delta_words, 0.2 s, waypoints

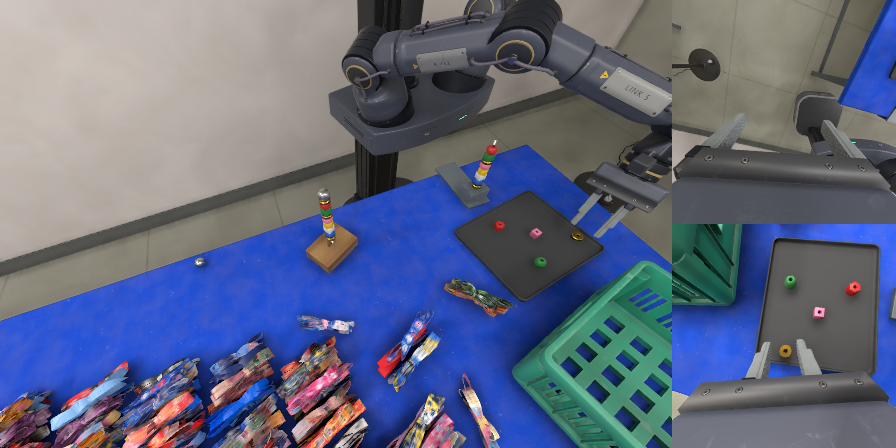R 486 556 379, -38 87 -32, -64 0 76, 36. L 746 284 783, 0 100 0, -86 0 -51, 110. Base. Camera 607, -6 80 59, 100 8 0

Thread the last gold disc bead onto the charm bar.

R down 7 L right 0 tipaway 0 B500500500
